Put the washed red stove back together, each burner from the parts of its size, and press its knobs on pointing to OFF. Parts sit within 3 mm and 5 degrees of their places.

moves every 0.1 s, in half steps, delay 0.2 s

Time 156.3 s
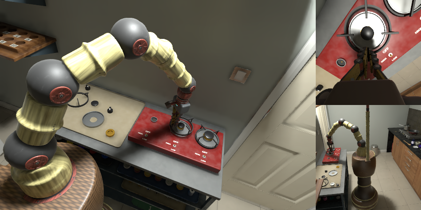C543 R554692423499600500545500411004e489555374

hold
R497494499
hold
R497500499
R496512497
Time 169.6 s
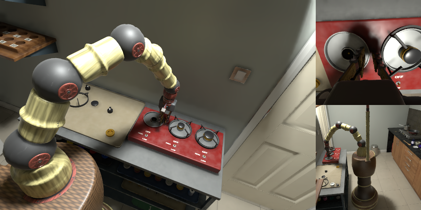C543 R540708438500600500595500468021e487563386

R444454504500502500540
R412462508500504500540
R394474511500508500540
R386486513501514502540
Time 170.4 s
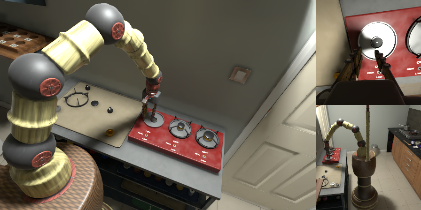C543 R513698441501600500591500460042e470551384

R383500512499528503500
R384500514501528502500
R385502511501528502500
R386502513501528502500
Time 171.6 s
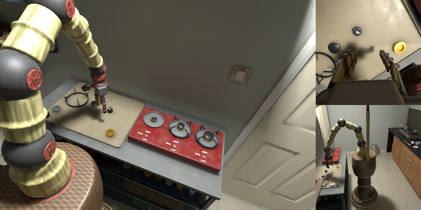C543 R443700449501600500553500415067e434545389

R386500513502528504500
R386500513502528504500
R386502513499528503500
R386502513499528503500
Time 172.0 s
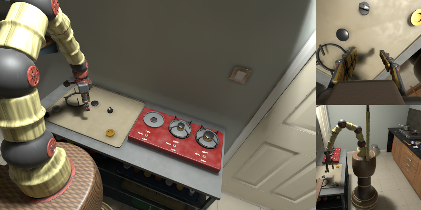C543 R419701452501600500536500407067e422546391

R386500513501526502500
R386500513502522504500
R386502513502516504500
R396512512501512502500
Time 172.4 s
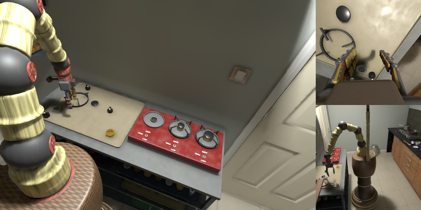C543 R396702455501600500517499401067e410549393

R409526510
R437536507499504503500
R466536504
R492524502
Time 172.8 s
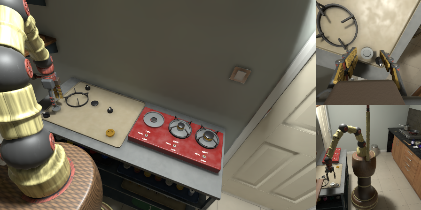C543 R374705457502600500508500400067e398554395

R501510497
R502498499
hold
hold
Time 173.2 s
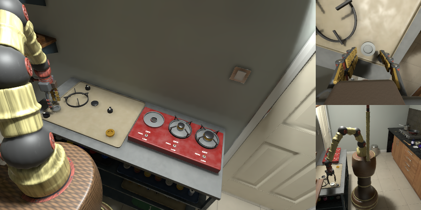C543 R370711458501600499507499400067e395558398

hold
hold
R505496497
hold
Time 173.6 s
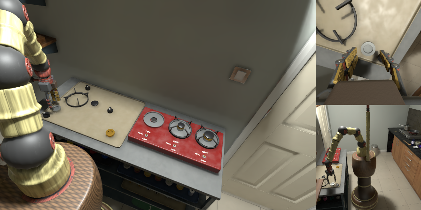C543 R370711458500600500507500400067e395558398

hold
hold
R501510497
R501524497
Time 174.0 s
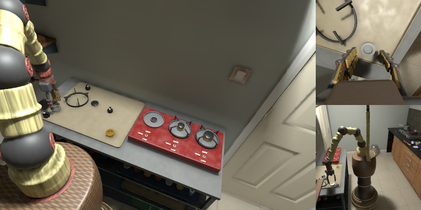C543 R370711458500600500507500400067e395558398

R501538497
R502540499
R503532496
R503520496503500501474
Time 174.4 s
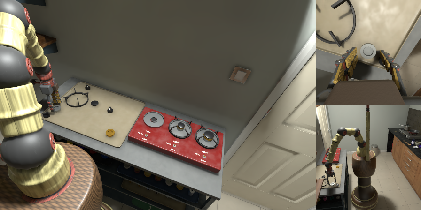C543 R370717458500600499507499400067e394561400

R499506498
R501502497
hold
hold
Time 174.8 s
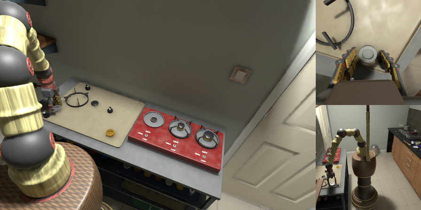C543 R370721458500600500507500400067e394565402

hold
hold
hold
hold
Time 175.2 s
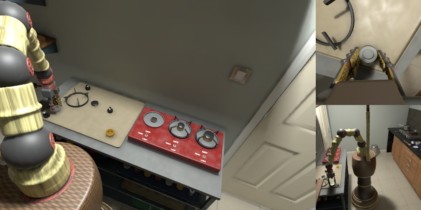C543 R370721458500600500507500400050e394565403

R501478497
R505458497
R527438495
R555434490500498500500
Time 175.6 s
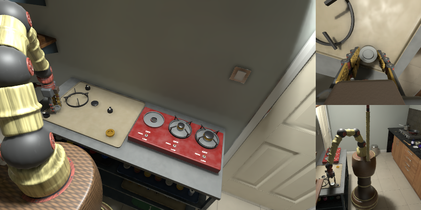C543 R370719458500600501507501400050e394565402

R582440490500494500500
R602454489497490499500
R613470488497484499500
R613478488499478498500
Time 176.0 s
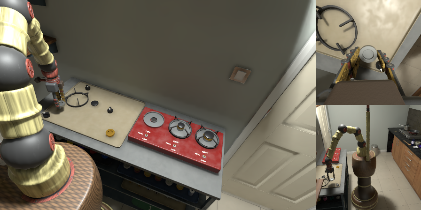C543 R382708457499600501510501400050e401555397

R614484485501472497500
R614486485501470497500
R615488484501470497500
R616490486499470498500
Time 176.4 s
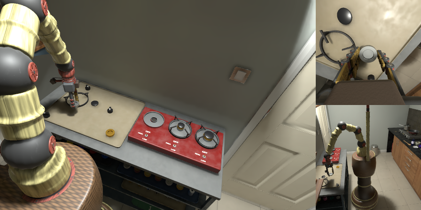C543 R405704455499600500526501403050e414549394

R616490486498468496500
R617490488500468496500
R616488486501468497500
R615488484499468498500
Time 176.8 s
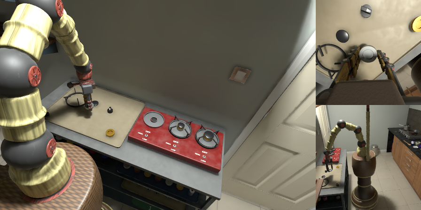C543 R428702453499600500546500411050e426547392

R616488486499470498500
R616488486501470497500
R616490486501468497500
R616490486501468497500
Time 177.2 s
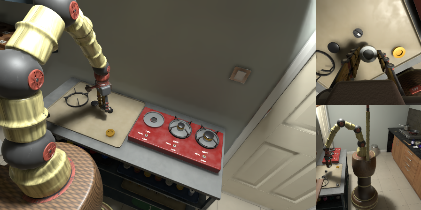C543 R451700450499600500564501423050e438546390

R616490486498470496500
R616488486498470496500
R614488487499468498500
R614488487501468497500
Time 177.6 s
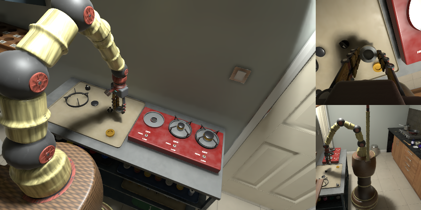C543 R474699448499600500579501439050e449546388

R616490486501470497500
R616490486499472498500
R614492487499478498500
R613494488501482497500
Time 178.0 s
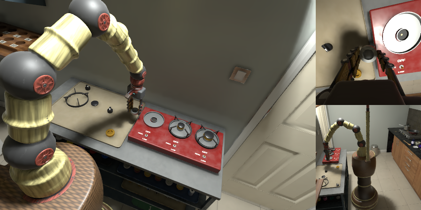C543 R495697446499600501589501455050e461548386

R604500488501488497500
R589504489
R557512494499498498500
R530518496
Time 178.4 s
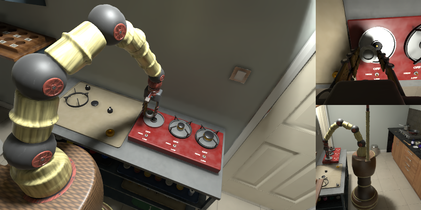C543 R520697443499600500595501468050e472552385

R506512499
hold
hold
hold
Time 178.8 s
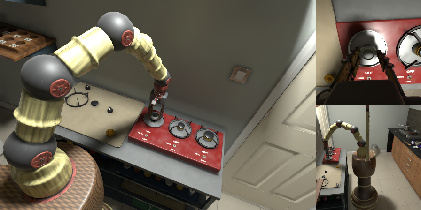C543 R526700443499600500595501468050e478556386

hold
hold
hold
R496496500
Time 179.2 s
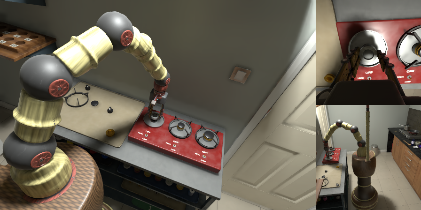C543 R526700443499600500595501468050e478556386

hold
hold
hold
R496508497
R496518497
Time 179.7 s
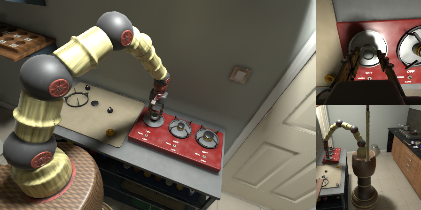C543 R526700443500600500595500468050e477556386

R496522497
R498516501
R496512497
R496508497
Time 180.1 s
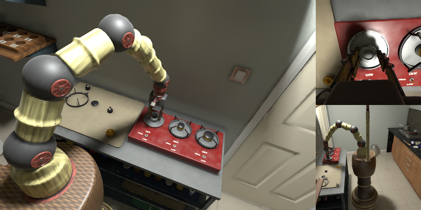C543 R526704443499600500595501468050e478558387

R498502496
hold
R497498499
R497498499
R497498499499500498513
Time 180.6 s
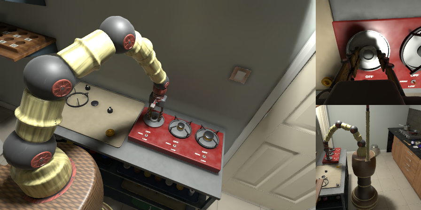C543 R526706443499600500595501468050e479560388

hold
hold
hold
hold
R497496499502500499500
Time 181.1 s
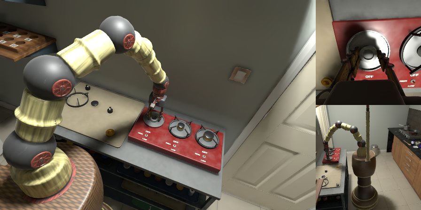C543 R526706443500600500595500468051e479560388

R497492499
R497480499
R496462497500500500504
R485440492
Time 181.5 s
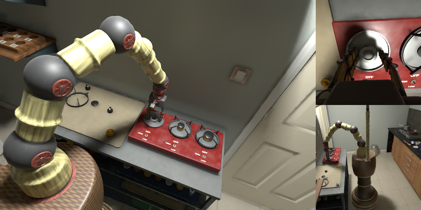C543 R526706443500600500595500468063e479559388

R466430486
R437448478
R412478468
R398506462
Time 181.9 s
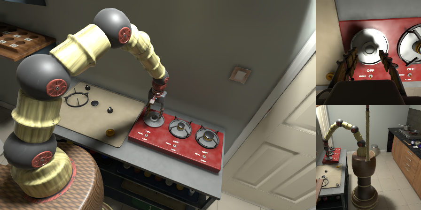C543 R523696442500600500595500468065e474552384

R399518464
R398524462
R399524464
R398522462
